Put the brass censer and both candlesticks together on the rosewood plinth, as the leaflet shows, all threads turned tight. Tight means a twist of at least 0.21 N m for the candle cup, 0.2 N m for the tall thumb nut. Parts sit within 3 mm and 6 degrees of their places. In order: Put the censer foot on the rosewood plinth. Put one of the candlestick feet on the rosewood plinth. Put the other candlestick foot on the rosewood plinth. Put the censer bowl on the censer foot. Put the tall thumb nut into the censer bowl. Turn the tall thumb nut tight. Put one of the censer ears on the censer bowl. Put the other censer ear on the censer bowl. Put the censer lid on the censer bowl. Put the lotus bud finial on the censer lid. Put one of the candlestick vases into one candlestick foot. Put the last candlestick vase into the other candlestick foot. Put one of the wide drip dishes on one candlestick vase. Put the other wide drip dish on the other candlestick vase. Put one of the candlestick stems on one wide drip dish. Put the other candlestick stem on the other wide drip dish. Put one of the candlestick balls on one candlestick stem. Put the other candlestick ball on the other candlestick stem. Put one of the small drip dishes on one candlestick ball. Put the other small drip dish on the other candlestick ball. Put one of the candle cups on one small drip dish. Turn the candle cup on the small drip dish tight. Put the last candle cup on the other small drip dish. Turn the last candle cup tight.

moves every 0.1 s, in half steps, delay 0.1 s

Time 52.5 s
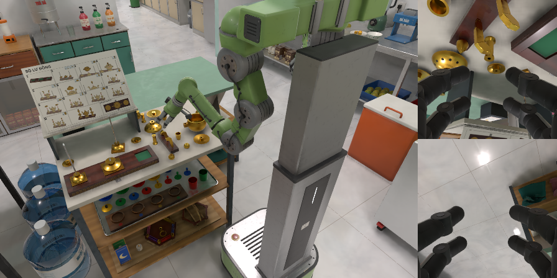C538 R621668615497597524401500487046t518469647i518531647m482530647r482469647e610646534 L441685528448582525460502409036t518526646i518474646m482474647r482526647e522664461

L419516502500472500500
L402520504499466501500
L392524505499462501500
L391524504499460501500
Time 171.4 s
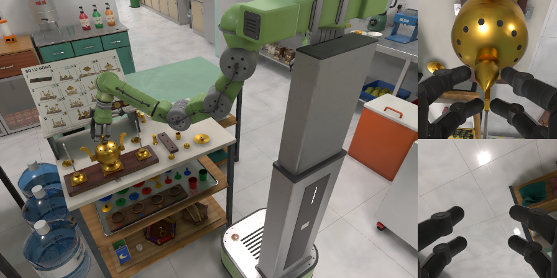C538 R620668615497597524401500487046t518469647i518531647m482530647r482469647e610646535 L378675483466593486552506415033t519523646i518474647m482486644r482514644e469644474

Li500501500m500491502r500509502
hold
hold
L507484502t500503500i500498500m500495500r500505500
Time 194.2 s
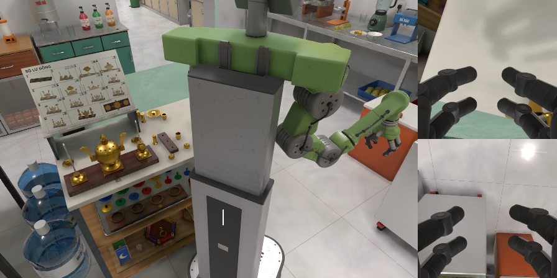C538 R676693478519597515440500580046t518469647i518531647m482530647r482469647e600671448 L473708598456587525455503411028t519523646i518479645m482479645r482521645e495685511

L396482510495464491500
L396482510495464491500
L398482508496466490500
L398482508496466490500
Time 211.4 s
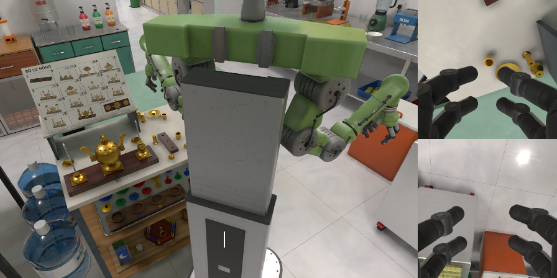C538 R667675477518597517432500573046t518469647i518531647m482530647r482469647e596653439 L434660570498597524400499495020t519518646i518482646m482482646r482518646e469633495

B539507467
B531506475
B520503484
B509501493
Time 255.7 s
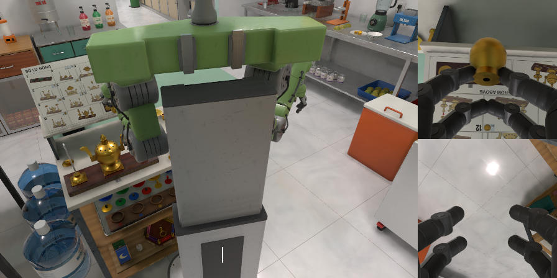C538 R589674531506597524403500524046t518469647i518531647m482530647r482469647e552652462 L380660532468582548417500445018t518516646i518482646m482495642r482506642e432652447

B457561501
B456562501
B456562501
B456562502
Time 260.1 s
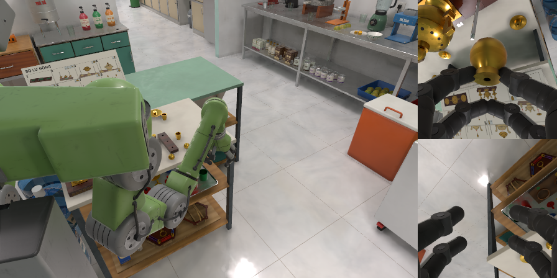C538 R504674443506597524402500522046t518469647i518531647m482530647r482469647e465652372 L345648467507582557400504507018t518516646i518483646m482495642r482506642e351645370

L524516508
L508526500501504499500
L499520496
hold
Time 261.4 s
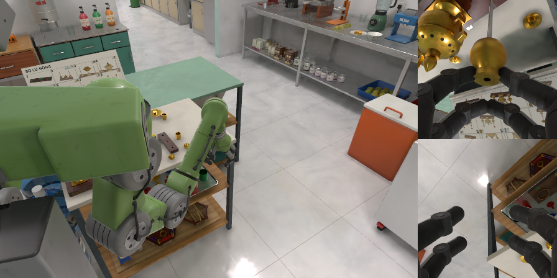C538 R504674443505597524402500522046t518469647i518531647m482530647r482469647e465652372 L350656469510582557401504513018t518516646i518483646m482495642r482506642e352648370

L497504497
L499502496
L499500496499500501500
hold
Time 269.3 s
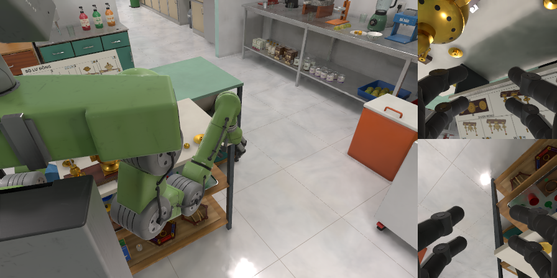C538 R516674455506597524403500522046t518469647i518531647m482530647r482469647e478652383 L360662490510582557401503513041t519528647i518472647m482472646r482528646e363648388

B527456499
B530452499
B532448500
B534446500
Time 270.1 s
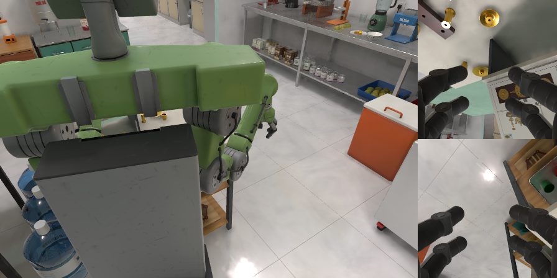C538 R551674488506597524403500523046t518469647i518531647m482530647r482469647e513652416 L395662523510582557401503513041t519528647i518472647m482472646r482528646e399648421

B540435499
B541434499
B541434499
B542433499
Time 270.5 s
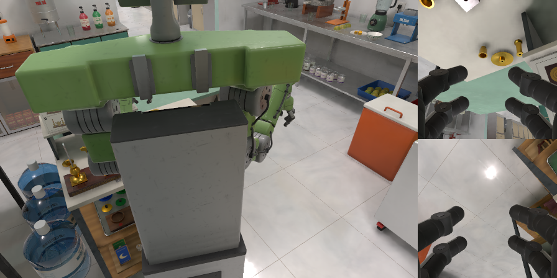C538 R574674509506597524403500523046t518469647i518531647m482530647r482469647e536652438 L419662545510582557401503513041t519528647i518472647m482472646r482528646e422648443

B542434500
B541433500
B540435499
B540435499
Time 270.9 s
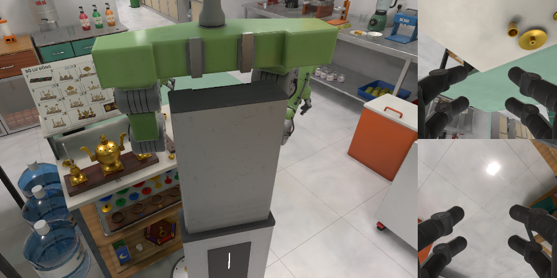C538 R598674531506597524403500523046t518469647i518531647m482530647r482469647e559652460 L442662567510582556401503513041t519528647i518472647m482472646r482528646e445648465

B540437499
B538438499
B536441499
B535443499
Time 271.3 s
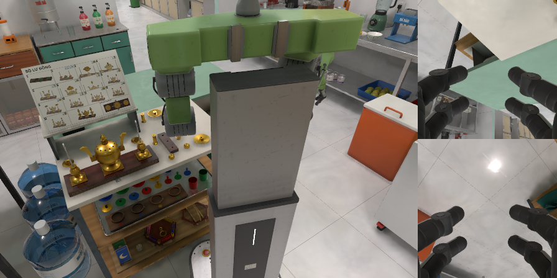C538 R621674552506597524403500523046t518469647i518531647m482530647r482469647e582652481 L466662589510582556401503514041t519528647i518472647m482472646r482528646e468648486

B534447500
B532449499
B530452499
B527456499
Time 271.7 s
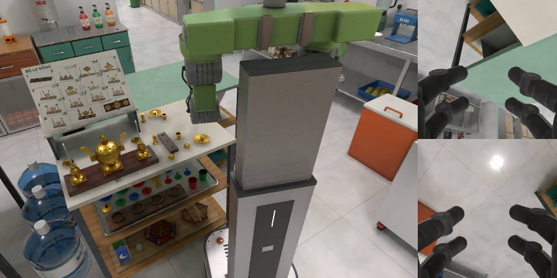C538 R641674570506597524403500523046t518469647i518531647m482530647r482469647e602652499 L485661607510582556401503514041t519528647i518472647m482472646r482528646e487648505

B525460500
B522464500
B520468500
B517472500
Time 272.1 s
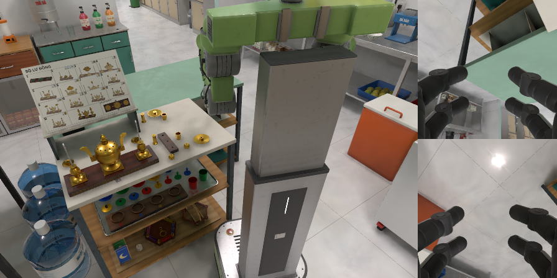C538 R656674584506597524403500524046t518469647i518531647m482530647r482469647e616652512 L500662621510582556401503514041t519528647i518472647m482472646r482528646e502648518

B514477500
B511482500
B509487500
B506492500
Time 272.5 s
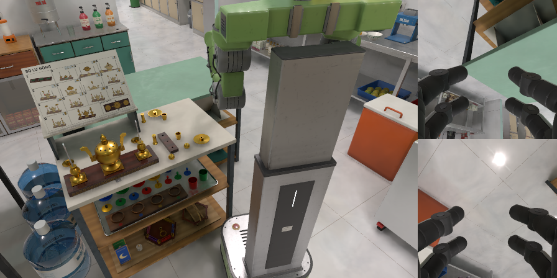C538 R665674592506597524403500524046t518469647i518531647m482530647r482469647e625652520 L509662629510582556401503514041t519528647i518472647m482472646r482528646e511648526

hold
hold
hold
hold
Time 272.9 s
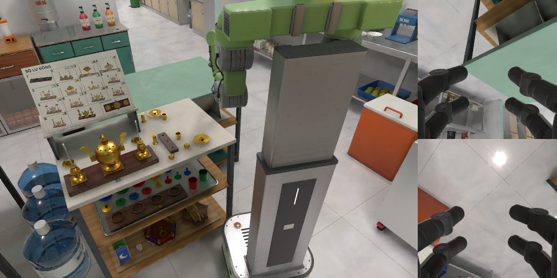C538 R666674593506597524403500524046t518469647i518531647m482530647r482469647e627652522 L511662630510582556401503514041t519528647i518472647m482472646r482528646e513648528

hold
hold
hold
hold
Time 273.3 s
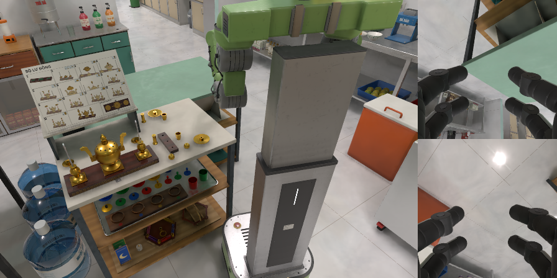C538 R666674593506597524403500524046t518469647i518531647m482530647r482469647e627652522 L510662630511582556401503514041t519528647i518472647m482472646r482528646e513648528

hold
hold
L475508490500490500500t500499500i500501500
L451520484500478500500t500492498i500510498m500509498r500491498
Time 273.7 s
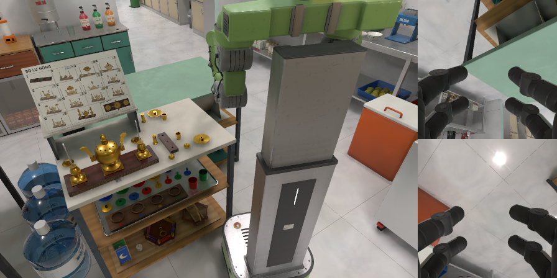C538 R666674593506597524403500524046t518469647i518531647m482530647r482469647e627652522 L510662630511582556401503514041t519528647i518472647m482472646r482528646e513648528

L428532479500470500500t500497500i500503500m500502500r500498500
L415538477501464501500t500494499i500508498m500507499r500493499
L411540475501460501500t500501501i500498501m500499501r500501501
L411540475499460501500
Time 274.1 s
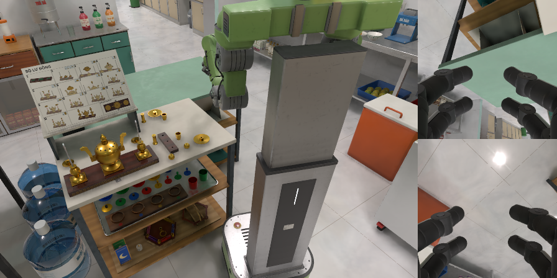C538 R666674593506597524403500524046t518469647i518531647m482530647r482469647e627652522 L497667627499582558400503495030t519523646i518477646m482477646r482524646e511652523

L412536476499460501500i500497501
L418536477500460503500
L419536475501458501500
L418536477500458500500
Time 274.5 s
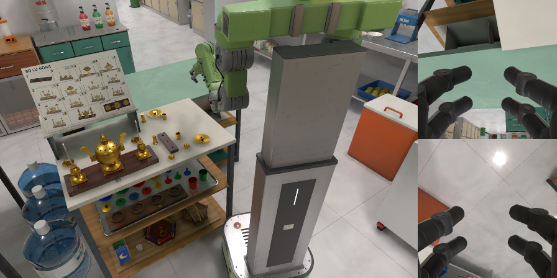C538 R666674593506597524403500524046t518469647i518531647m482530647r482469647e627652522 L479676621483582554406502467032t519524647i518476647m482476646r482524646e509656519

L418534477499460501500
L419536478500460503500
L419536478500460503500
L419536478499460501500
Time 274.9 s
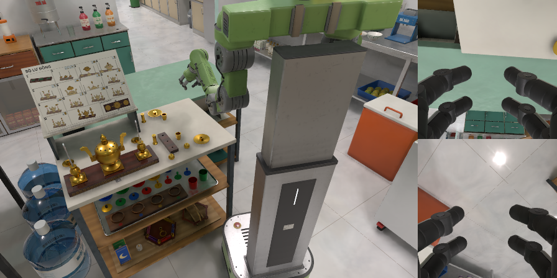C538 R666674593506597524403500524046t518469647i518531647m482530647r482469647e627652522 L462683616467582547419502441033t519524647i518476647m482476646r482524646e506658518

L420534480500460500500
L419534478500460500500
L415536477500460503500
L409538476500460503500
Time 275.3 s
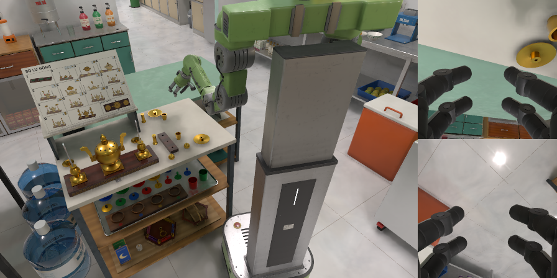C538 R666674593506597524403500524046t518469647i518531647m482530647r482469647e627652522 L445691612456582535439502421033t519524647i518476647m482476646r482524646e503658521

L408542478499460501500
L411544478500460500500
L422544484500468500500
L435546491500476500500
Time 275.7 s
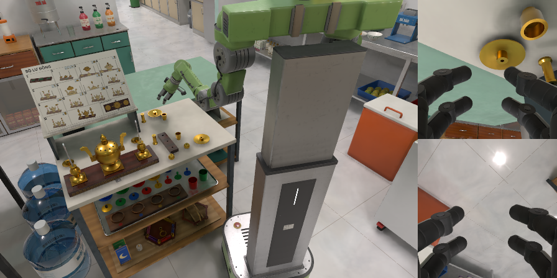C538 R666674593506597524403500524046t518469647i518531647m482530647r482469647e627652522 L426700607447582521464501407033t519524647i518476647m482476646r482524646e496655526

L456540499499486501500
L472534501500492503500
L487520503501498501500
hold
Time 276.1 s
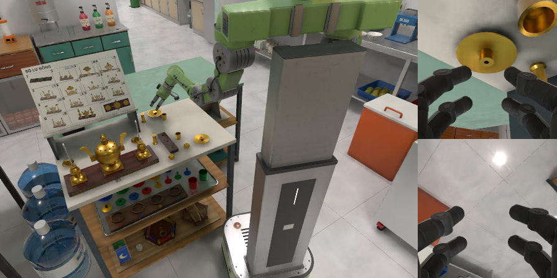C538 R666674593506597524403500524046t518469647i518531647m482530647r482469647e627652522 L415709605444582513476500403033t519524647i518476647m482476646r482524646e490652531

hold
hold
hold
hold
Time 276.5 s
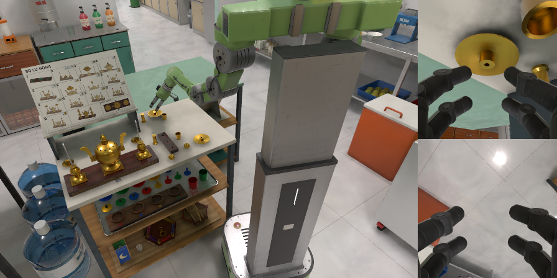C538 R666674593506597524403500524046t518469647i518531647m482530647r482469647e627652522 L415710606444582514476500403033t519524647i518476647m482476646r482524646e490652531

L501496499
hold
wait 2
L493510501
L484522503
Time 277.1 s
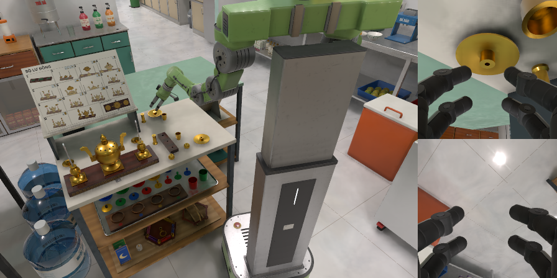C538 R666674593506597524403500524046t518469647i518531647m482530647r482469647e627652522 L414710606444582514476500403033t519524647i518476647m482476646r482524646e489652532

L480528505
L481526503
L483524502
L487520501
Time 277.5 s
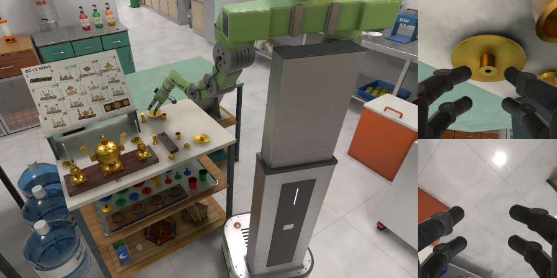C538 R666674593506597524403500524046t518469647i518531647m482530647r482469647e627652522 L411715607444582514476500403033t519524647i518476647m482476646r482524646e487650534

L492514500
L494508500
L496504498
Lt500501500
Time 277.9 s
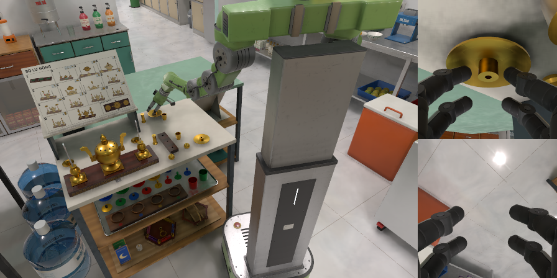C538 R666674593506597524403500524046t518469647i518531647m482530647r482469647e627652522 L409718608444582514476500403032t519524647i518476647m482476646r482524646e485647536

L500502497
Lt500498500i500503500m500502500r500498500
Lt500496500i500505500m500505500r500495500
Lt500496500
Lt500496500i500505500m500505500r500495500
Lt500496500i500505500m500505500r500495500
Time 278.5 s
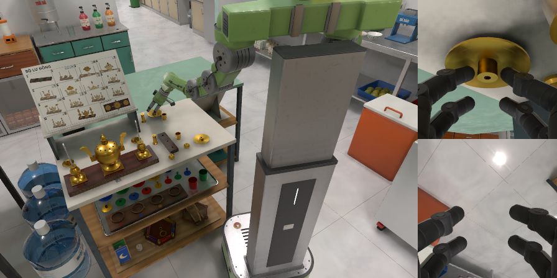C538 R666674593506597524403500524046t518469647i518531647m482530647r482469647e627652522 L408718608444582514476500403024t518520646i518480647m482480646r482521646e484647536

Lt500496500i500505500m500505500
Lt500496500i500500499m500505500r500495500
Lt500501500i500500499m500505500r500495500
Lm500505500r500495500
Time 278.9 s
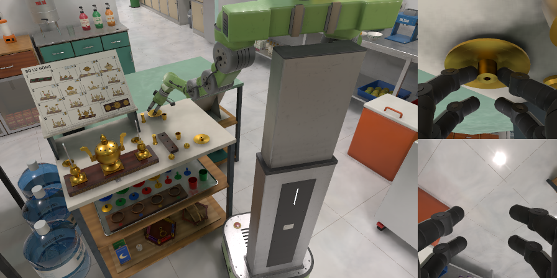C538 R666674593506597524403500524046t518469647i518531647m482530647r482469647e627652522 L409719607444582514476500403018t518516647i518482647m482485646r482516646e484647536

Lt500496499i500506499m500504499r500496499
Lt500487496i500518494m500515493r500485493
Lt500479491i500528487m500525486r500475486
Lt500484492i500524489m500517490r500483490
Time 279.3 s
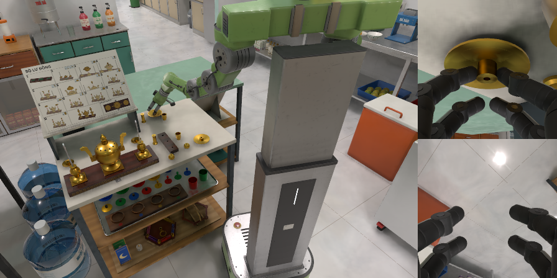C538 R666674593506597524403500524046t518469647i518531647m482530647r482469647e627652522 L408719607444582514476500403016t518515646i518483646m482493645r482508645e484647536

Lt500491496i500514494m500506497r500494497
hold
hold
L502472493500498500500
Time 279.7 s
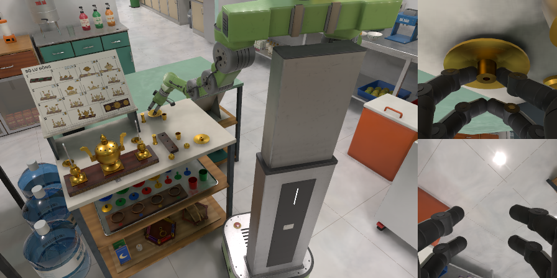C538 R666674593506597524403500524046t518469647i518531647m482530647r482469647e627652522 L408719607444582514476500403015t518514646i518483646m482494644r482506643e484647536

L502446485
L507434456500494500500t500490496i500516493m500508496r500492496
L516438422500490500500t500488495i500519492m500511495r500489495
L521444398500488500500t500485494i500522490m500514493r500486493
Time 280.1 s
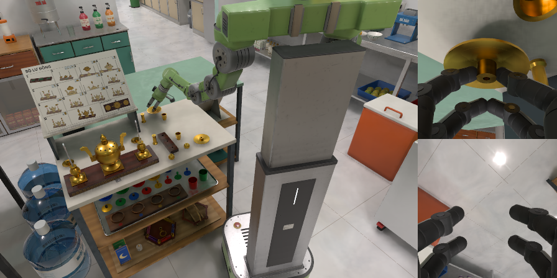C538 R666674593506597524403500524046t518469647i518531647m482530647r482469647e627652522 L410709602444582512479500402015t518514646i518483646m482494643r482506643e487651532

L519450392500488500500t500483493i500525488m500517491r500483491
L515456390499488501500t500481491i500528486m500519489r500481489
L509458390499488501500t500480490i500531484m500522487r500478487
L501458390500486500500
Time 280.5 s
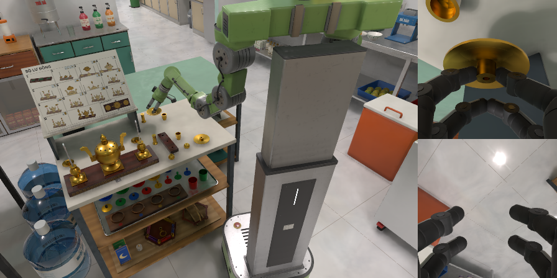C538 R666674593506597524403500524046t518469647i518531647m482530647r482469647e627652522 L414700580443582508487501401014t518513646i518484646m482495643r482505643e495659516

L491456390500486500500
L479454393497486500500
L469454396497486500500
L458452401499484501500
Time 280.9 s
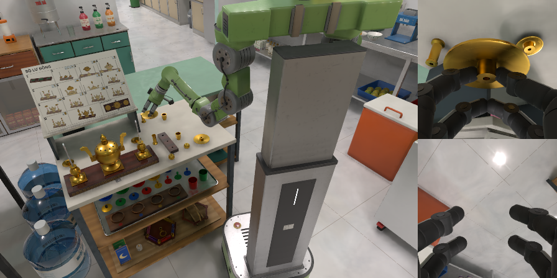C538 R666674593506597524403500524046t518469647i518531647m482530647r482469647e627652522 L412691558443582503495500400014t519514646i518484646m482495643r482505643e500662505

L449454404500484500500
L439452407500484500500
L434452411497484500500
L433452415497484500500e458476498
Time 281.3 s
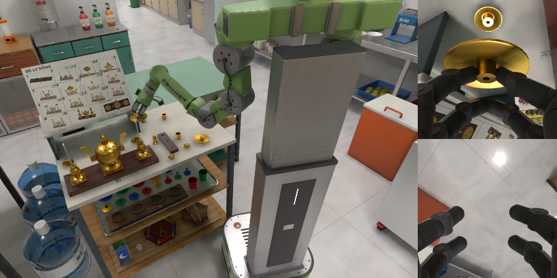C538 R666674593506597524403500524046t518469647i518531647m482530647r482469647e627652522 L400681536443582496507500400014t519514646i518484646m482495643r482505643e495660500

Re500500500 L435454416500486500500e459472493
L434452414500486500500
L436454413499484501500
L436452413499484501500
